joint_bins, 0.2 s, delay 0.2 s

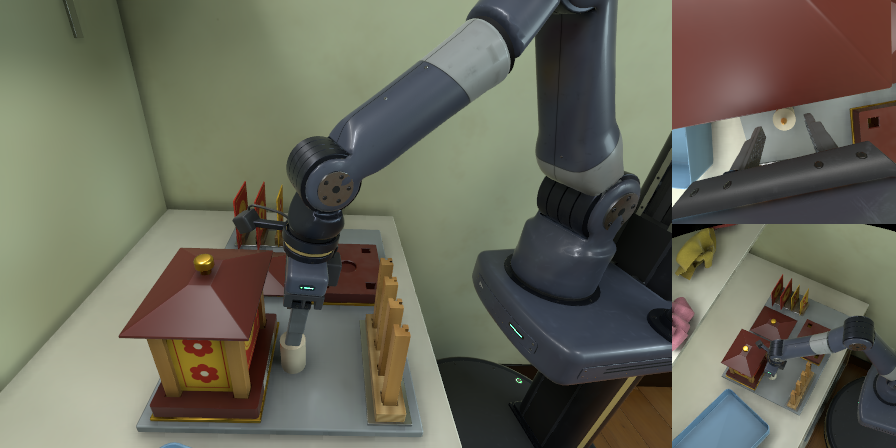R joints -12 39 85 -4 47 17, 556 93 113, 17 -1 -99, -6 -100 0, 58. Torso joints 469. Base. Camera 563 449 477, -15 -85 -50, -99 15 4

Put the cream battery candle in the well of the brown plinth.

128 133 128 128 122 128 133 128 128 128 128
